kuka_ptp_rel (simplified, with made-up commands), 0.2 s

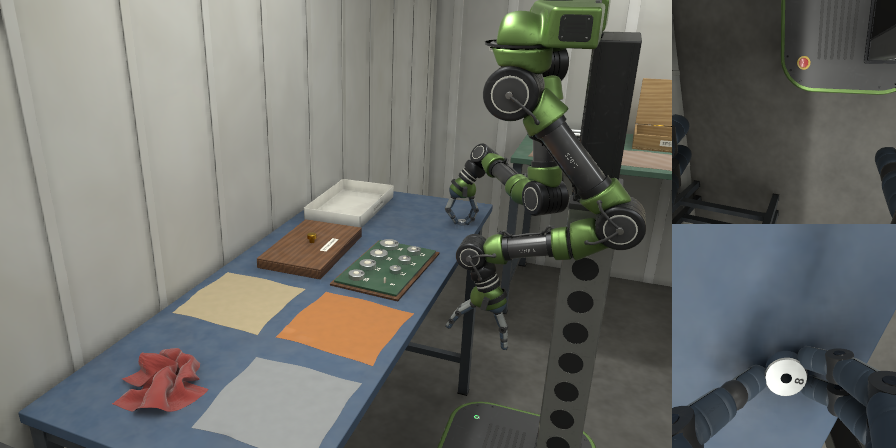R joints 49 -21 121 36 -88 110, 302 -381 877, -3 -1 -100, -92 -40 3, 21, tips 0 -20 145, 12 18 146, -12 18 146. L joints 0 -49 123 0 -103 -6, 116 212 804, 19 -6 -98, -98 7 -20, 126, tips 0 75 145, 12 -74 147, -12 -74 147. Torso joints 698. Base. Camera -122 1648 1690, 38 -85 -38, -91 -40 -1

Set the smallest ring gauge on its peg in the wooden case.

R: PTP_REL {A1 -0.37, A2 0.28, A3 2.77, A4 -0.12, A5 -2.26, A6 2.09}
R: GRIP(6.2)
L: PTP_REL {A1 0.06, A2 0.00, A3 -0.02, A4 -0.03, A5 0.02, A6 -0.06}
